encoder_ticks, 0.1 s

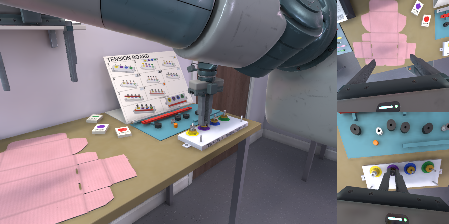R joints 82 24 -95 124 -101 87 -72, 443 -47 43, 1 0 -100, -13 -99 0, 18. L joints 137 74 -123 113 106 -98 36, 471 474 271, 0 0 -100, 0 -100 0, 128. Torso joints 673. Base. Camera -106 539 380, 75 -56 -35, -60 -80 0
2985,2321,962,3463,897,3038,1234,18,3609,2891,653,3333,3255,938,2462,128,673,0,0,2048

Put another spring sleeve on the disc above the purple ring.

2986,2321,962,3461,899,3038,1232,30,3610,2891,653,3333,3255,938,2462,128,673,0,0,2048
